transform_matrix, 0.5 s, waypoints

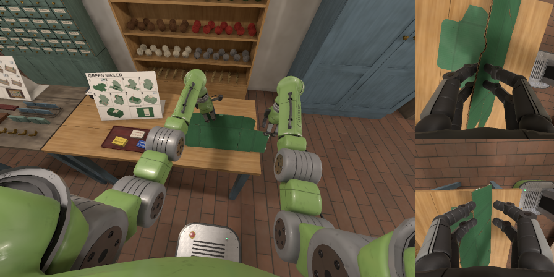R 613 -241 190, 0 1 -100, -100 -1 0, 30, tips 18 -23 147, 18 23 147, -18 23 147, -18 -23 147. L 662 53 183, 7 -29 -96, -98 -20 -1, 0, tips 18 4 143, 18 -9 146, -18 -11 147, -18 3 143. Base. Camera 103 7 807, 56 7 -82, 12 -99 0
right matrix: 0.005 -1.000 0.003 0.613 -1.000 -0.005 0.005 -0.241 -0.005 -0.003 -1.000 0.190; gripper: 0.030; thumb: 0.018 -0.023 0.147; index: 0.018 0.023 0.147; middle: -0.018 0.023 0.147; ring: -0.018 -0.023 0.147
left matrix: 0.190 -0.979 0.070 0.662 -0.937 -0.202 -0.285 0.053 0.293 -0.011 -0.956 0.183; gripper: 0.000; thumb: 0.018 0.004 0.143; index: 0.018 -0.009 0.146; middle: -0.018 -0.011 0.147; ring: -0.018 0.003 0.143
base: 0.000 0.000 0.000

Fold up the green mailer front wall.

right matrix: 0.005 -1.000 -0.002 0.614 -1.000 -0.005 0.002 -0.240 -0.002 0.001 -1.000 0.190; gripper: 0.031; index: 0.018 0.024 0.146
left matrix: 0.169 -0.983 0.066 0.645 -0.940 -0.182 -0.289 0.053 0.297 -0.013 -0.955 0.176; thumb: 0.018 -0.005 0.139; index: 0.018 0.014 0.134; middle: -0.018 0.015 0.133; ring: -0.018 -0.013 0.135
